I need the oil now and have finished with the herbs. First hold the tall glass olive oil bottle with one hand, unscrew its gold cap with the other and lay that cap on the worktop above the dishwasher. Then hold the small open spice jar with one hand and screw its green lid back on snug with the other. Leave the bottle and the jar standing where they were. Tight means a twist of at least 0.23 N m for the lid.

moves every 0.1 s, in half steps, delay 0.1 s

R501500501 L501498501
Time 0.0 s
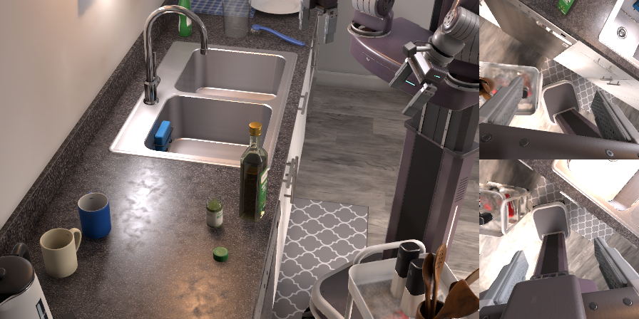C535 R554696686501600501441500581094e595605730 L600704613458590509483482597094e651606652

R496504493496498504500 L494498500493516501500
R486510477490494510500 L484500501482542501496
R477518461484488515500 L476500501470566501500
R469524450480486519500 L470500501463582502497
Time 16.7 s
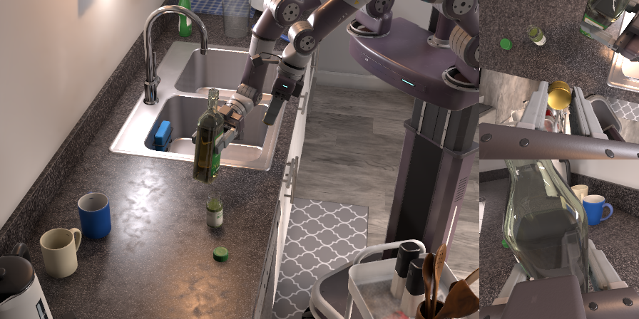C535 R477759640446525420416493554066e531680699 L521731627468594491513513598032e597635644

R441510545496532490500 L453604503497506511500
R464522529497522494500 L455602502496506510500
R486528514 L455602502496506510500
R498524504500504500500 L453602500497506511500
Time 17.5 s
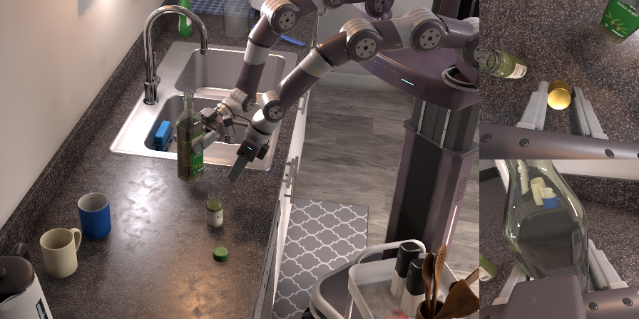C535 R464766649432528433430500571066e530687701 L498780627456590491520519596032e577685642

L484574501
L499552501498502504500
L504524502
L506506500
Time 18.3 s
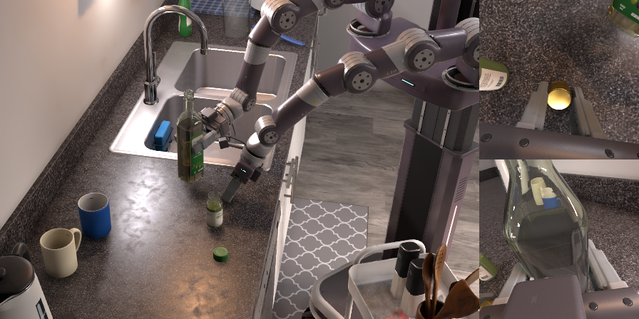C535 R464766649432528432430500571066e530687701 L495792627454588491521520596032e578701643

L504496499
hold
L504496499
hold
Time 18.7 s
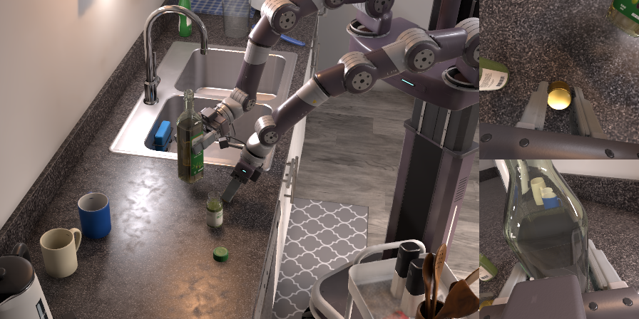C535 R464766649432528432430500571066e530687701 L495792627454588491521520596032e578701642

hold
L504500499
L504504499
L506506500
L504508502
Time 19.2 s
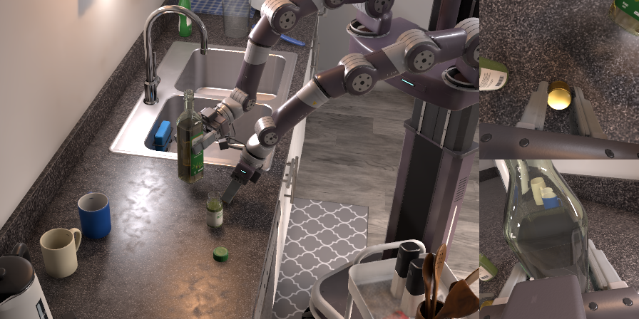C535 R464766649432528432430500571066e530687701 L495793627454589491521520596032e578702642

L504508502
R503494500 L506496500
hold
hold
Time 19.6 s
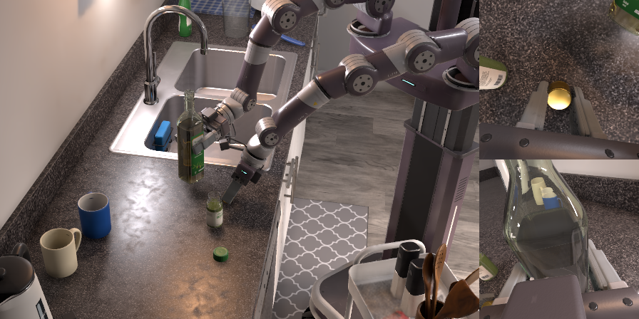C535 R465766649432528432430500571066e530687701 L496794627454588491520520596032e578703642

L503496500
hold
hold
R504494502
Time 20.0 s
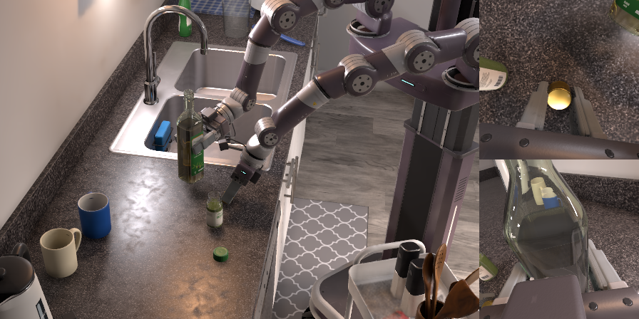C535 R464766649432528432430500571066e530687701 L495794627454588491521520596032e578703642

hold
hold
R504494499
R506494500
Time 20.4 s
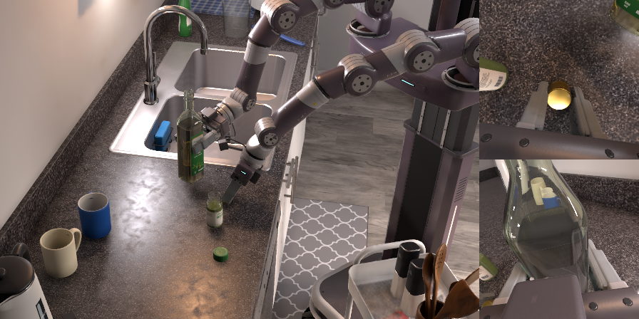C535 R464766649432528432430500571066e530687701 L495794627454588491521520596032e578703642

hold
hold
R503494500
R503496500500500500528 L506496500500500500523
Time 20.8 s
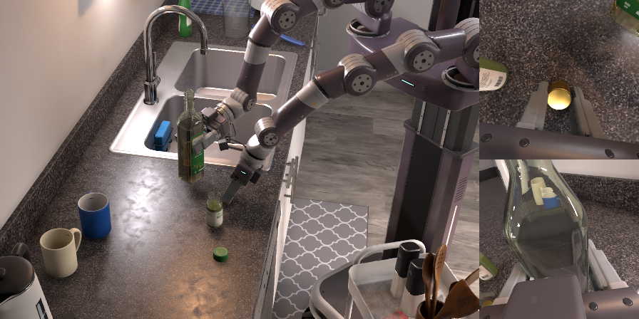C535 R465766649432528432430500571066e530687701 L495794627454588491521520596032e578703642

hold
hold
L504500502
R504500502 L503498500
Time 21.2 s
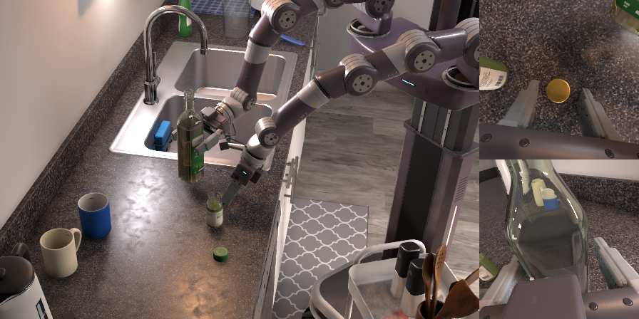C535 R465766649432528432430500571094e530687701 L495793627454588491521520596054e578703642

R517486515 L503482500
R535470531 L504460499
R551450545 L517448489507496504500
R561432552501500501497 L536448471515490507500
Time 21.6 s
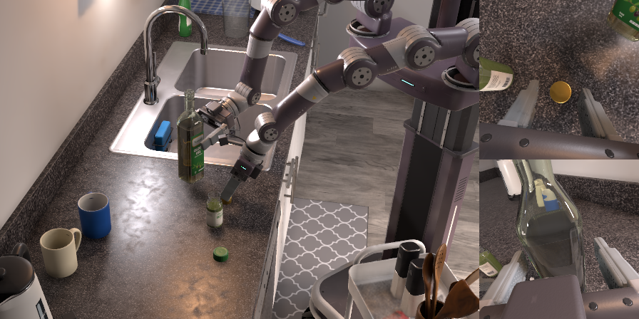C535 R471760655432528433430500571094e530678703 L496787626453588492519519596055e578693641

R560432543521494513500 L546452453518486513500
R555446523546488525497 L552462442519484517500
R548460510563482534500 L553466433518480522500e575498462
R544468503571476537496 L550464431515478524500e587518475
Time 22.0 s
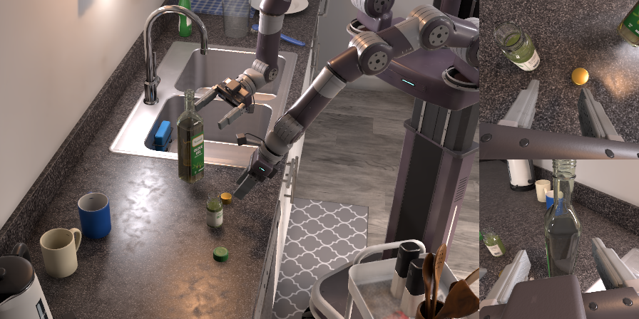C535 R481749662432535436427475564088e534664706 L505779616445583497507508599055e583683634

R542472501575472536500 L540462429512476524500e578522484
R544470500577470534497 L526456426506474524500e564522486
R541470497576464533500 L508454424502476523500
R540472493573460530496 L491452423499476523500
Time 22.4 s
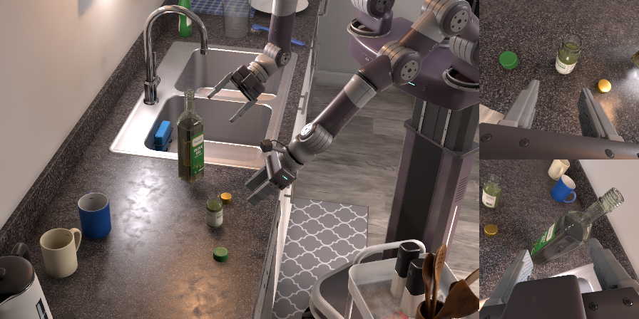C535 R490743662433550445431431521081e542649703 L511770599431572491488501599055e600687630

R537470490571456526500 L478448422498476518500
R537470487572452523496 L472448424497476514500
R534468481569448520500 L473452431496478510500
R532468478565444516496 L479458440497482508500
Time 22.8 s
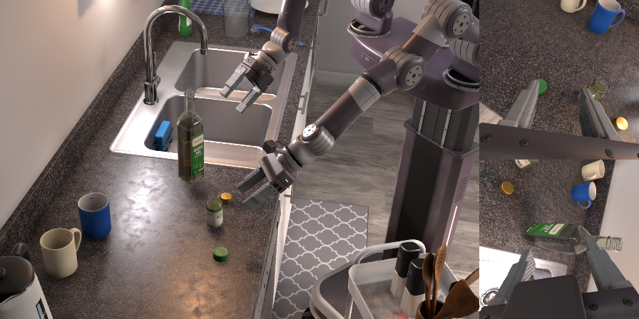C535 R498736659441567455453426452073e555634701 L505758580425562476469499595055e601688625

R530468474559440513500e521476502 L483466453497486506500e472472477
R528468471555438508496 L488476467497488503500
R522468468552436506500 L495484483
R521468464549432505497
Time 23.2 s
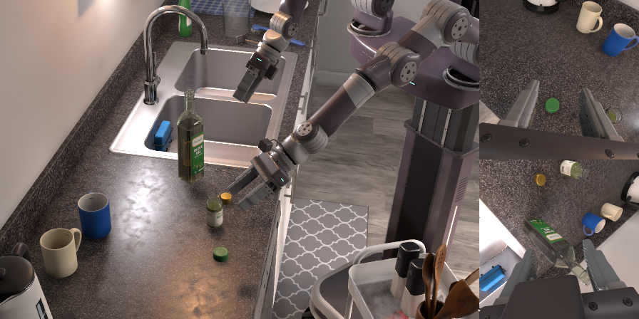C535 R504729652456581462491454412065e561626701 L502753572426560469461500592055e596683621

R519468465547434505500 L503496500500498500500
R521470464542434504500
R518476469532444502500
R513480476521458502500
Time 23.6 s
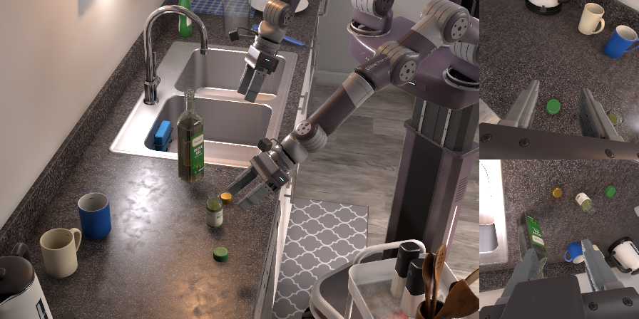C535 R507723645469591471537483409062e562625699 L502752572426560468460500592055e596683621

R509486489511476500500
R506494497504490502497
R501498501500498500497
hold
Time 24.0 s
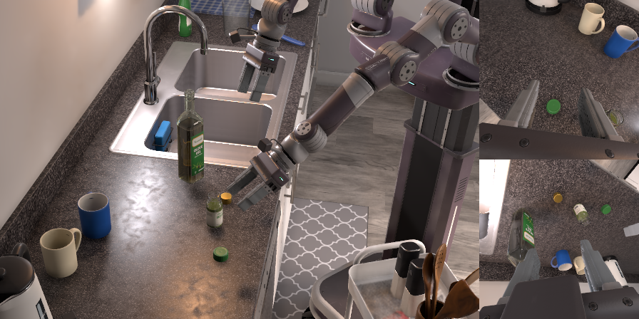C535 R508722643472592473548488413059e563625698 L502752572426560468460500592055e596683621

hold
hold
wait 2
L501498504
R503500503
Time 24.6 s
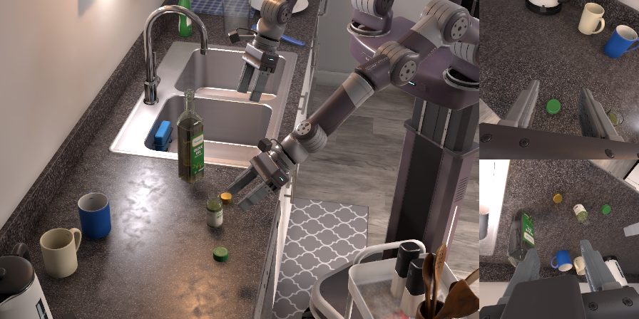C535 R508722643472592472547488413059e563625698 L502752572426560468460500592055e596683621

hold
hold
Re499504499 Le499502499
R503504500e499510499 L503504503e499508499
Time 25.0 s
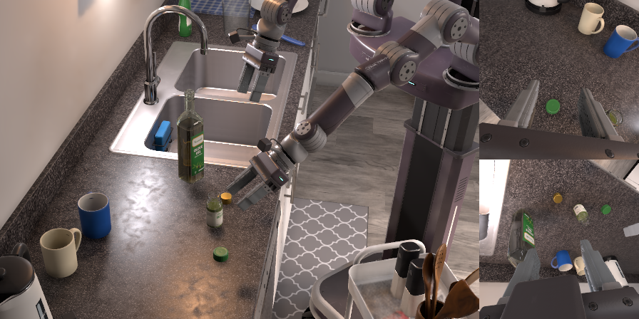C535 R508722643472592472547488413059e563625698 L502752572426560468460500592055e596683622

R503514500e499520499 L503514503e497518497
R501528501e497532497 L503528503e497532497
R501542501e494540494 L501542501e497544497
R501540501e496538496 L501540501e497544497
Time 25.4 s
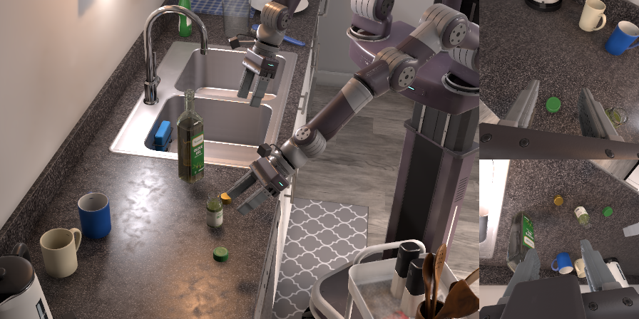C535 R508728643472592472547488413059e562631697 L502759573426560468460500592055e596690622

R501534501e497536497 L503534500e499538499
R503532503e499536499 L504532502e499536499
R503530503e499536499 L503530503e499534499
R503528503e499534499 L503528503e499532499
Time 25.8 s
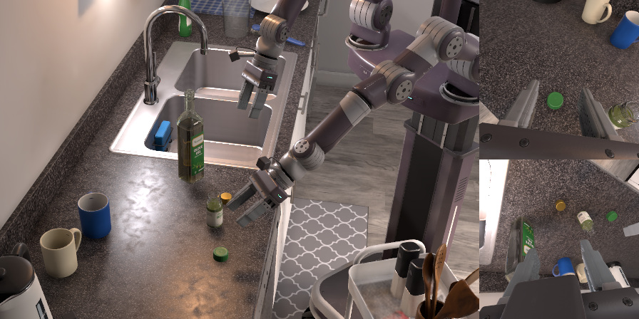C535 R508735643472592472547488413059e562637697 L502766572426560468460500592055e596696621

R501530501e499534499 L503530503e499532499
R501532501e497536497 L503532503e499536499
R501532501e499536499 L503530503e499534499
R501532501e499536499 L503532500e497534497
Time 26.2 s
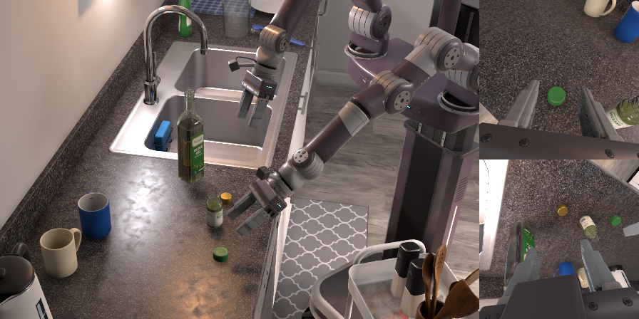C535 R508743643472592472547488413059e562644697 L502773573427560468460500592055e596703622

R501532501e499536499 L503530500e497534497
R503530500e499536499 L503530503e499536499
R503526500e500534500 L503526503e499530499
R501514501e503526503 L501516501e497518497
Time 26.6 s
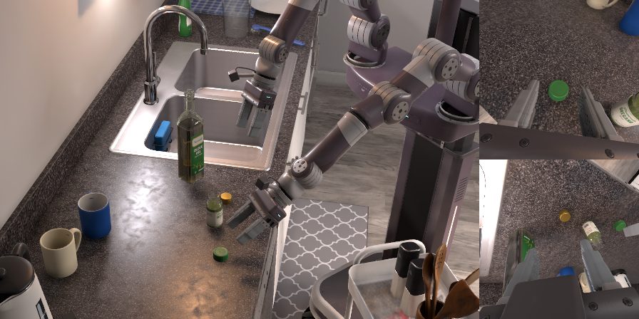C535 R508750643472592472547488413059e562652697 L502781573427560468460500592055e596710622

Le497508497
L503496503
hold
hold
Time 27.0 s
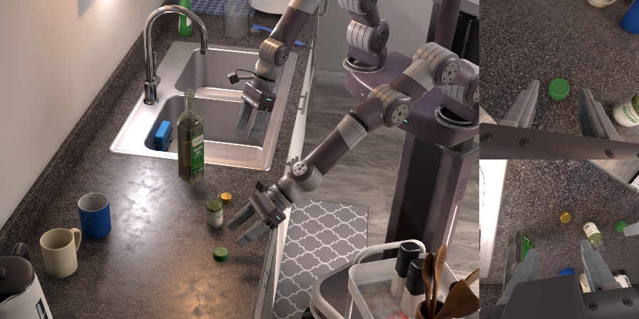C535 R508751643472592472547488413059e563655698 L502782573426560468460500592055e596713622

hold
L485510495
L468522489500502500500
R501500501 L461534488
L462540489
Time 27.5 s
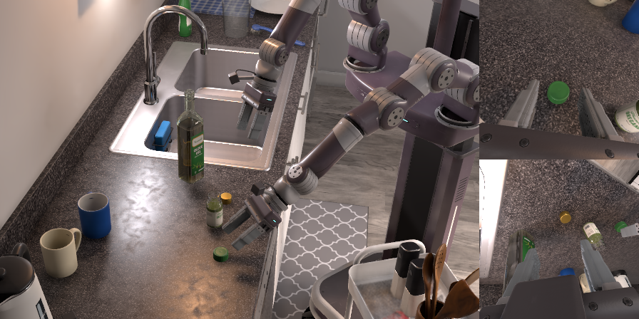C535 R508751643472592472547488413059e563655698 L497785571426560469461500592055e590717619

L479538495
L494530500
L501514501
L503502503500500500500
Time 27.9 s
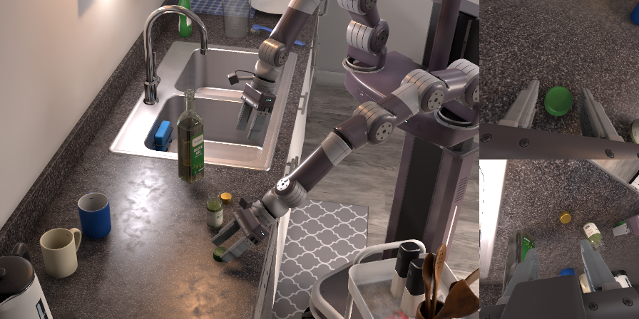C535 R508751643472592472547488413059e563655698 L492793569426560469461500592055e588724617

L503496503
L504500504500500500460
L503498503500500500460
L504498502500500500460
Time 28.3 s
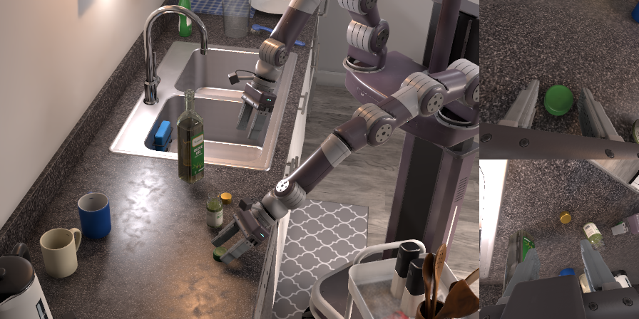C535 R508751643472592472547488413059e563655698 L492793569426560469461500592038e587724617

L506498503500500500490
L506498503499500501490
L503498503499500501490
L503498503500500500500
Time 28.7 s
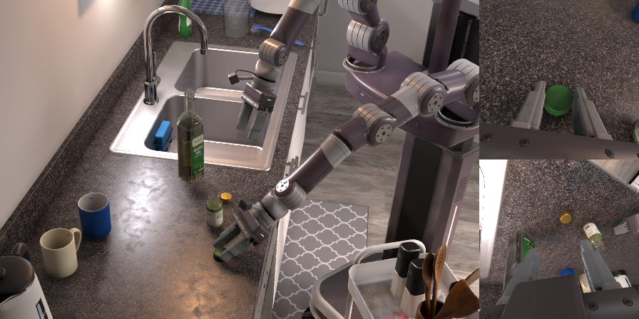C535 R508751643472592472547488413059e563655698 L492793569426560469461500592038e588725617

hold
hold
hold
hold
L506468506
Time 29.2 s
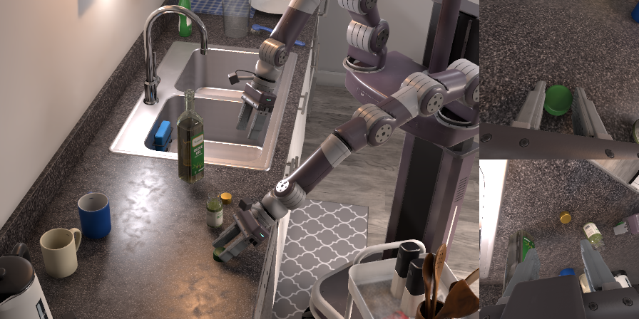C535 R508751643472592472547488413059e563655698 L492793569426560469461500592038e587725617

L507436516500504500500
L512412538500512500500
L520404561500518500500
L525406578499520499500e533410535
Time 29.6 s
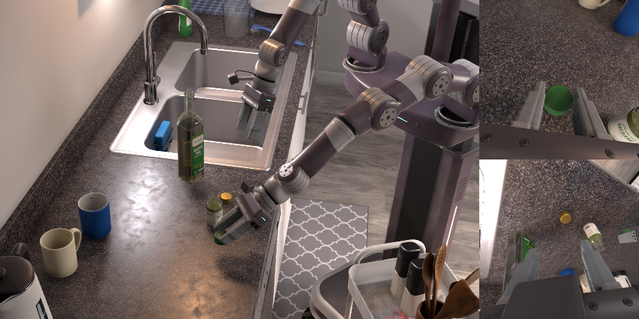C535 R508751643472592473547488413059e563655698 L493780575424560473466500594038e589714619

L526416588500524497500
L527438595501526499500
L526460597501526499500
L522478581501522499500
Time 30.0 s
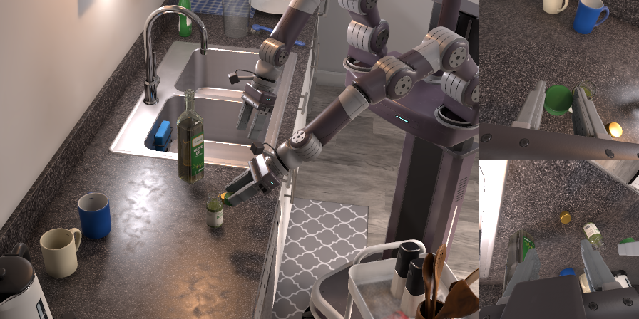C535 R508751643472592472547488413059e563655698 L499763596421560488485501599038e599694629

L517490558501516499500
L511498531500508500500
hold
hold
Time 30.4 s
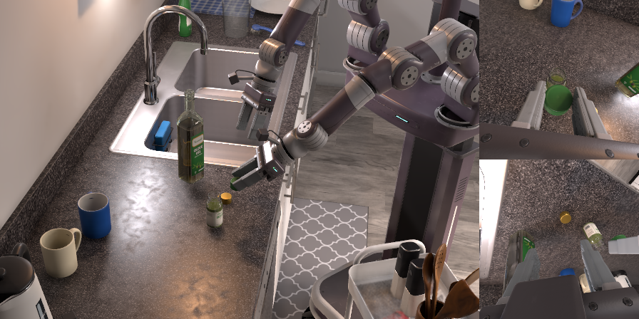C535 R508751643472592472547488413059e563655698 L501762604421560493492500600038e602692632

hold
L480500500
L458502496
L444508493
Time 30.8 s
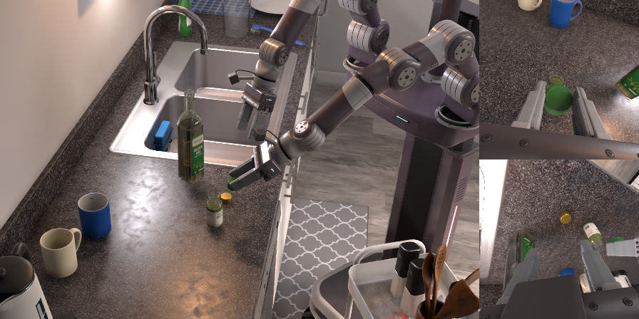C535 R508751643472592472547488413059e563655698 L498763604421561494492500600038e600692632

L442512491
L459516495
L479518498
L494510500
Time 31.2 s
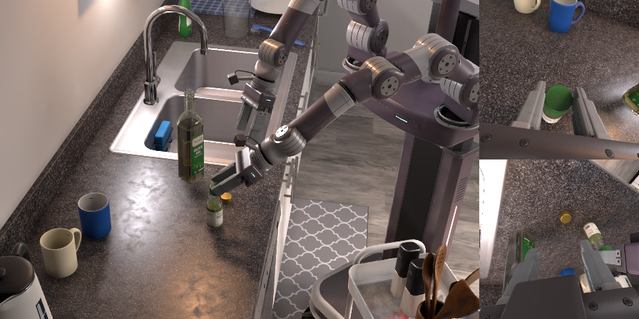C535 R508751643472592472547488413059e563655698 L487766602421561494492500600038e590697629

L501502501
hold
hold
hold
hold
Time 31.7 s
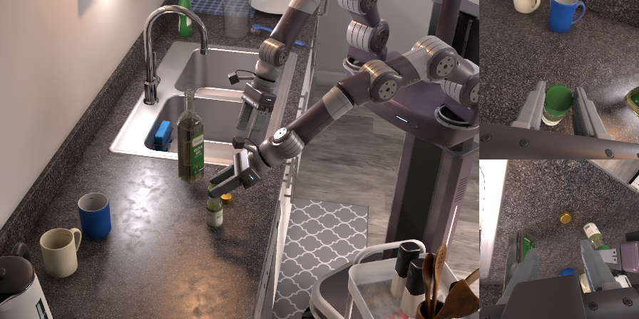C535 R508751643472592472547488413059e563655698 L487768602421560493492500600038e589700629

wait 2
L503502503
L503506503
L503508500
L503510500
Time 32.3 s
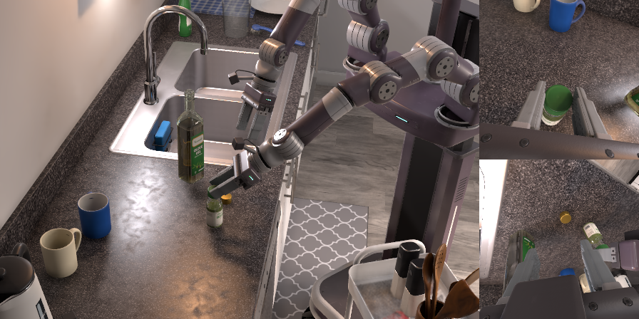C535 R508751643472592472547488413059e563655698 L487768602420560493492500600038e589700629

L504498502500500500500
hold
hold
hold
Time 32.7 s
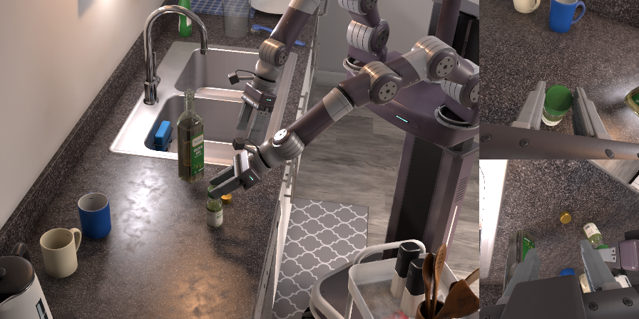C535 R508751643472592472547488413059e563655698 L487768602420560493492500600038e590701629

hold
hold
hold
L504496502
hold
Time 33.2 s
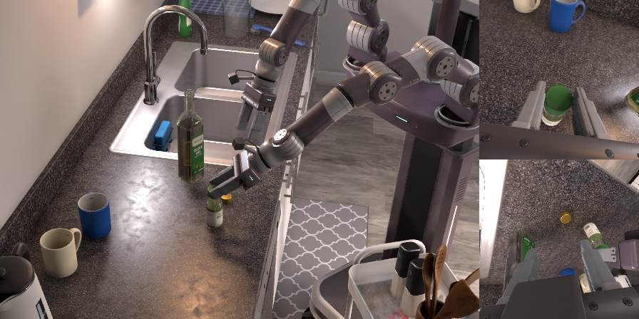C535 R508751643472592472547488413059e563655698 L487768602420560493492500600038e590701629

L504496502
L506496503
L504500504
L503504503
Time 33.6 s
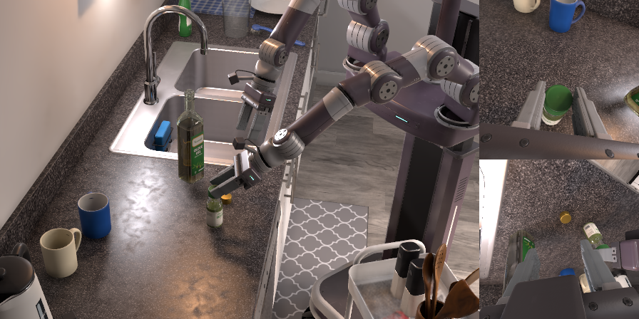C535 R508751643472592472547488413059e563655698 L487768602420560493492500600038e590700629

L503508500
L503498500
hold
hold
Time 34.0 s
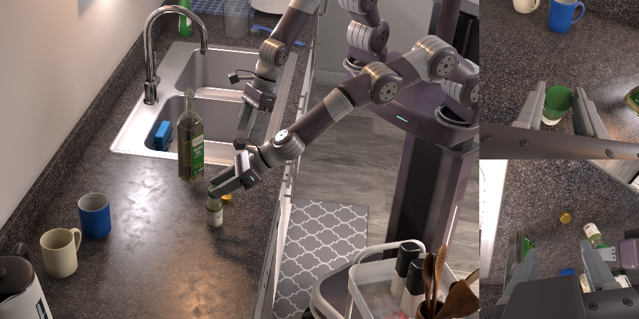C535 R508751644472592472547488413059e563655698 L487768602420560494492500600038e590701629

hold
hold
hold
hold
L500496500
